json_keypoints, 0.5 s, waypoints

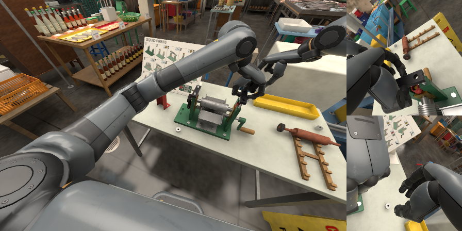R 612 -231 1040, 0 0 -100, 82 58 0, 26, tips 17 26 124, 25 68 125, 6 68 124, -13 40 66. L 529 -160 1011, 1 -3 -100, -8 100 -3, 7, tips 17 -30 108, 25 -62 109, 6 -45 63, -14 -43 56. Base. Head 14 50. Camera 125 19 1312, 62 16 -77, 25 -97 0
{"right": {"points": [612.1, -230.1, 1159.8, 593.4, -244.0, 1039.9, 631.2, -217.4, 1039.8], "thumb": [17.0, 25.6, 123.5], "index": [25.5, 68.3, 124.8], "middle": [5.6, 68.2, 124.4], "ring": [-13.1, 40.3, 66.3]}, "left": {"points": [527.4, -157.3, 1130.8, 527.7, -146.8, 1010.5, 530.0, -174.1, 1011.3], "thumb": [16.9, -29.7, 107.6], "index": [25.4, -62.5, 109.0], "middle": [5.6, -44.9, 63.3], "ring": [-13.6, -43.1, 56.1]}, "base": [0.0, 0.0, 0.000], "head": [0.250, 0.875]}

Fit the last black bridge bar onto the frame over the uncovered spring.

{"right": {"points": [611.5, -230.7, 1160.1, 593.4, -244.0, 1040.1, 630.3, -217.4, 1040.2], "thumb": [16.2, 25.9, 123.5], "index": [24.9, 67.7, 124.8], "middle": [5.6, 67.5, 124.4], "ring": [-13.3, 40.3, 66.4]}, "left": {"points": [529.1, -157.5, 1121.7, 528.2, -150.9, 1001.5, 530.0, -170.8, 1002.1], "thumb": [18.5, -38.6, 104.1], "index": [24.4, -53.6, 104.7], "middle": [5.6, -45.1, 63.9], "ring": [-13.4, -43.2, 56.1]}}
